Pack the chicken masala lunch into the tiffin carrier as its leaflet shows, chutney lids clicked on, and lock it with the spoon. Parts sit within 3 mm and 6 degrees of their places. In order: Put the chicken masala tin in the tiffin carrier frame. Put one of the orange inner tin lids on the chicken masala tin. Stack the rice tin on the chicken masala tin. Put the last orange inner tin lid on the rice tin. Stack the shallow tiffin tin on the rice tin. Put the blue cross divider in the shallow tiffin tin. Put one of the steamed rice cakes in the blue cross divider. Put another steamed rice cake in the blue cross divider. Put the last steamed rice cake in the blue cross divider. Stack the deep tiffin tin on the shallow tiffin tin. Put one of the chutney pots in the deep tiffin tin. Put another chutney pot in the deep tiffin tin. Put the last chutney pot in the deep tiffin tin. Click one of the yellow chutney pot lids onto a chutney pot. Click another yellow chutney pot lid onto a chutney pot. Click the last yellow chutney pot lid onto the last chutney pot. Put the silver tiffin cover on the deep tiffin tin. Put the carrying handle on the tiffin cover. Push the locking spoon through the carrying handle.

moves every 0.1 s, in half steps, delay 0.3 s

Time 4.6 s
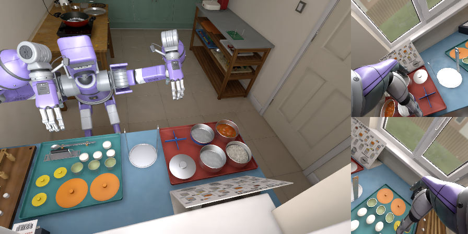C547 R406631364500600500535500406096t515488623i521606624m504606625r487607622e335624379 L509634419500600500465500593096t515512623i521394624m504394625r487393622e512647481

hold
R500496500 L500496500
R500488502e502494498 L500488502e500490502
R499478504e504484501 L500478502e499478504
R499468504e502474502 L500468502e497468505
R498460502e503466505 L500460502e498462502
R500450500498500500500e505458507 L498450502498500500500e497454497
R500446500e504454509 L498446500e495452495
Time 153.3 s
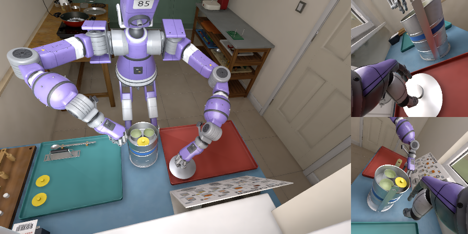C547 R453664361501600500598499481012t515528624i516566625m506543574r490541566e369604402 L531701364500600500586500551052t515486624i524419625m506420625r490460567e568627440

R398540470500522502500e460512540
R400540471500522502500e467508536
R398540470500522500500e472512533
R398540470500522500500e477512530
R398542470500522500500
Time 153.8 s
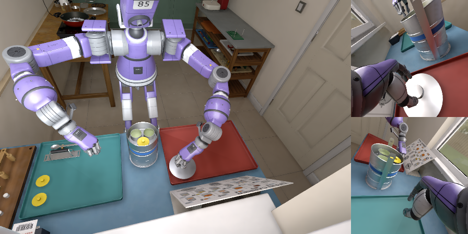C547 R429672354500600500593500463012t515528624i516566625m507544574r490541566e356609413 L531701364500600500586500551052t515486624i524419625m506420625r490460567e569627440

R396542470500522502500
R398540470500522502500
R398540472500522502500
R398540472500522500500
R400542471500522500500
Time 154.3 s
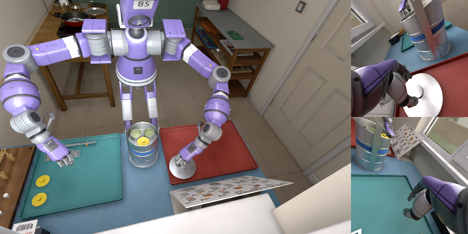C547 R400684346500600500583500444012t515528624i516566625m507544574r490541566e351612421 L532701364500600500586500551052t515486624i524419625m506420625r490460567e569627440

R406546472498522502500
R416548475498520502500e512522484
R438546484500516502500e514518485
R465538490500510502500
R484524496
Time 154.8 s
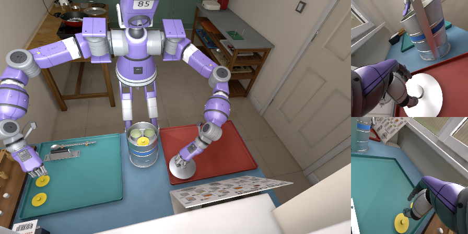C547 R375695339500600500570500429012t515528624i516566625m507544574r490541566e351617422 L532701364500600500586500551052t515486624i524419625m506420625r490460567e569627441

hold
hold
hold
R500522498
R502542498t500502500i499498500
R502554498t500504500i500496500
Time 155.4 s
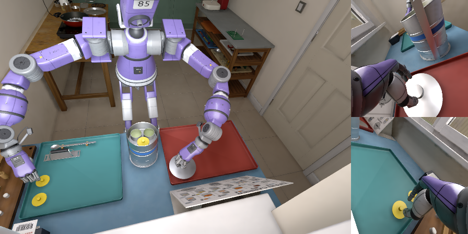C547 R368701337500600500566500425012t515528624i516566625m507544574r490541566e353621419 L532701364500600500586500551052t515486624i524419625m506420625r490460567e568627440

R500546498i500496500
R500530500t500503500i500495500
R500512500t500503500i500496500
Ri501495500
Rt500503500i501495500
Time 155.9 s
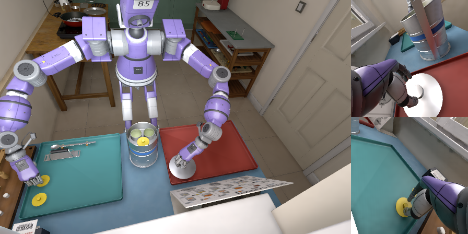C547 R368709337500600500566500425008t515530624i515564625m507544574r490541566e356626416 L532701364500600500586500551052t515486624i524419625m506420625r490460567e568627440

Rt500498500i501494500
R500502502i501493500
Rt501506498i501493497
R500500502t501514496i502488494m500500497r500500497
R502482502t502519494i503484492
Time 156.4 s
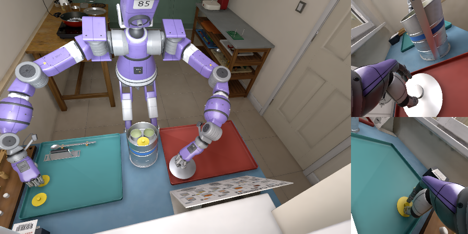C547 R368712337500600500566500425004t515532624i516559626m507544574r490541566e357627416 L532701364500600500586500551052t515486624i524419625m506420625r490460567e568627440

R508460502500502498500m500500497r500500497
R527446506m500500497r500500497
R551442510500504500500t501511497i501489496m500500497
R577440514500504500500t501509498i501490497m500500497r500500497
R590444519500506500500t501511497i501489496m500500497r500501497
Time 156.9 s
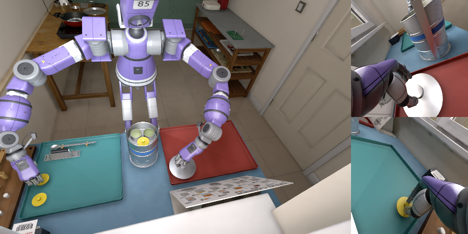C547 R369708337500600500566500424002t515533624i517556625m507544571r490541563e355625418 L531701364500600500586500551052t515486624i524419625m506420625r490460567e568627440

R597448522502506500500t502513496i502487495m500500497e490462508
R601448523502506498500t502515495i503485494m500500497r500501497e498464498
R603448524500506498500t502517495i503484494m500500497e504468491
R599450523500506498500m500500497r500501498
R601452523500506500500m500501498
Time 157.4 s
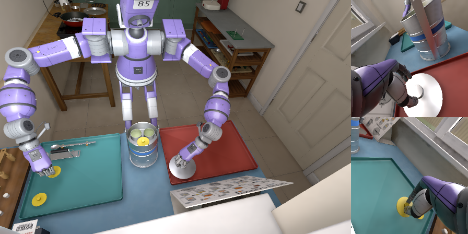C547 R388694341499600500562500422002t515533624i516556625m507544567r490541558e350614422 L532701364500600500586500551052t515486624i524419625m506420625r490460567e568627440

R599450523502506500500i502484493
R604450522500506500500
R602452521500506498500
R602452521500506498500e536478461
R601452523502506500500e545474455
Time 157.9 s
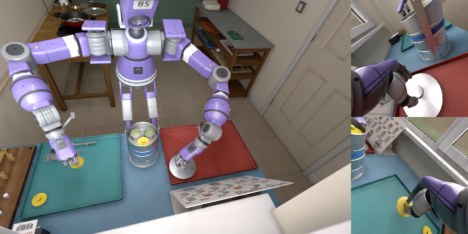C547 R411682346500600500559500419002t514534624i517557626m507545563r490543556e352608419 L532701364500600500586500551052t515486624i524419625m506420625r490460567e568627440

R605454524500506500500e554472451
R601460525500506500500t504517494r500501500
R604458530500506500500t503514495i502487495
R603464536500506500500t503516494i502486494
R600470547500506500500t503517494i503484494e571480457
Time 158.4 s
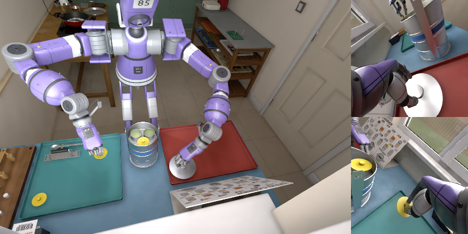C547 R437670352500600500555500416002t514533624i516556625m507545563r490543556e362603408 L532700364500600500586500551052t515486624i524419625m506420625r490460567e568626440

R596476557500506500500e574478462
R587484567500506500500i503484494e577482466
R582488574500506498500e579486471
R572504580500506500500e576492474
R562508578500506500500e575494478
